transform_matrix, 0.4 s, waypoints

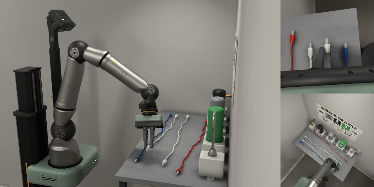R 482 -96 73, 11 -52 -85, -99 -3 -11, 14. Base. Camera 779 -1253 593, -27 93 -25, 96 27 0
matrix: -0.028 -0.993 0.110 0.482 -0.855 -0.033 -0.518 -0.096 0.518 -0.109 -0.848 0.073; gripper: 0.014
base: 0.000 0.000 0.000

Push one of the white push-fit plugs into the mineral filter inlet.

matrix: 0.326 -0.910 0.257 0.517 -0.789 -0.412 -0.455 -0.044 0.520 -0.054 -0.852 0.106; gripper: 0.000
